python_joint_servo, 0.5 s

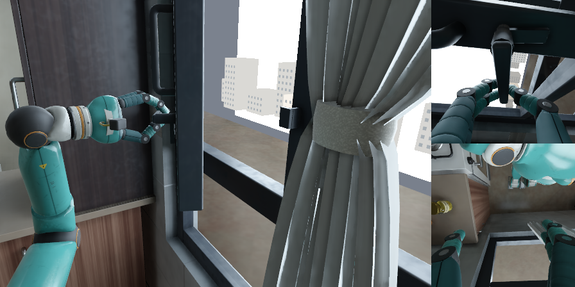R joints 33 140 36 107 -26 107 139, 262 -241 1243, 0 0 -100, 0 100 0, 126, tips 0 -75 146, 12 74 147, -12 74 147. L joints 44 79 64 124 -112 97 -153, 379 477 1362, 99 10 -3, -2 -5 -100, 7, tips 0 15 144, 12 -7 146, -12 -11 146. Torso joints 423. Camera 149 -112 1504, 51 80 -31, 85 -53 2
right.servo_j([0.567, 2.440, 0.623, 1.859, -0.460, 1.861, 2.420])
right.gripper.move(0.126)
right.move_thumb(0.000, -0.075, 0.146)
right.move_index(0.012, 0.074, 0.147)
right.move_middle(-0.012, 0.074, 0.147)
left.servo_j([0.771, 1.383, 1.124, 2.171, -1.959, 1.700, -2.672])
left.gripper.move(0.007)
left.move_thumb(0.000, 0.015, 0.144)
left.move_index(0.012, -0.007, 0.146)
left.move_middle(-0.012, -0.011, 0.146)
torso.move(0.423)

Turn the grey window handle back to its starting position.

right.servo_j([0.564, 2.436, 0.620, 1.866, -0.463, 1.857, 2.420])
left.servo_j([0.679, 1.450, 1.163, 2.120, -1.803, 1.775, -2.297])
left.gripper.move(0.000)
left.move_thumb(0.000, -0.014, 0.128)
left.move_index(0.012, 0.015, 0.134)
left.move_middle(-0.012, 0.014, 0.133)
torso.move(0.424)
